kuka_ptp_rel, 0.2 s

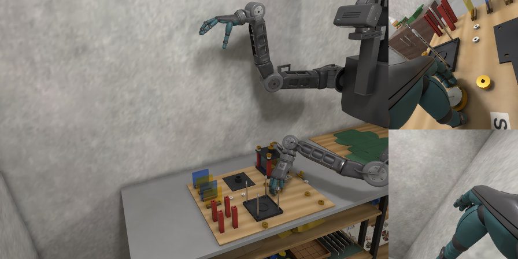R joints 89 13 -10 80 11 -94 8, 666 -286 709, 59 -6 -80, 80 -7 59, 96, tips 15 -12 123, 21 106 124, 4 106 125, -13 107 122. L joints 32 -1 -62 85 -10 -100 86, 490 -52 23, 0 0 -100, -87 -49 0, 62, tips 15 -9 125, 24 -85 126, 7 -85 125, -10 -40 66. Torso joints 354. Base. Camera 1132 877 830, -25 -88 -39, -94 32 -10

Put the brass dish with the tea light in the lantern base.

L: PTP_REL {A1 -0.02, A2 0.08, A3 0.04, A4 -0.04, A5 0.02, A6 0.12, A7 -0.03}
L: GRIP(56.9)
L: SET_thumb({thumb_x -0.1, thumb_y -4.3, thumb_z 0.0})
L: SET_index({index_x -1.0, index_y 4.1, index_z 0.0})
L: SET_middle({middle_x -0.1, middle_y 5.2, middle_z -0.1})
